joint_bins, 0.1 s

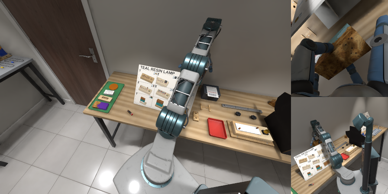R joints 60 8 37 42 -1 100 -16, 323 -573 252, 0 -1 -100, 63 -78 0, 43, tips 0 -31 156, 108 0 151, 0 31 156, -99 0 155. Torso joints 588. Base. Camera 3 114 699, 53 -41 -74, -61 -79 0

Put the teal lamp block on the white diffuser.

132 131 126 132 127 126 121 45 128 128 128 128 128 128 128 128 128 128 128 128 128 128 128 128
